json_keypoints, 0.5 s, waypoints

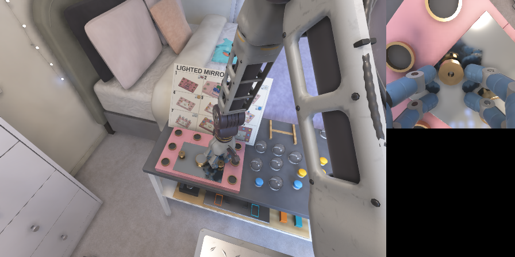R 621 212 54, 0 0 -100, -69 72 0, 30, tips 18 -23 147, 18 23 146, -18 23 147, -18 -23 147. Base. Camera 247 211 672, 62 18 -76, 28 -96 0
{"arm": {"points": [621.5, 212.3, 173.6, 638.5, 194.1, 53.6, 603.7, 230.2, 53.6], "thumb": [18.4, -22.9, 146.5], "index": [18.4, 23.3, 146.3], "middle": [-18.4, 23.1, 146.6], "ring": [-18.4, -23.1, 146.7]}, "base": [0.0, 0.0, 0.000]}

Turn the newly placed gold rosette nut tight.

{"arm": {"points": [602.5, 217.8, 173.5, 626.2, 225.6, 53.5, 578.9, 209.1, 53.5], "thumb": [18.4, -23.6, 145.8], "index": [18.4, 23.4, 146.2], "middle": [-18.4, 22.5, 146.0], "ring": [-18.4, -23.3, 146.8]}, "base": [0.0, -0.1, 0.000]}
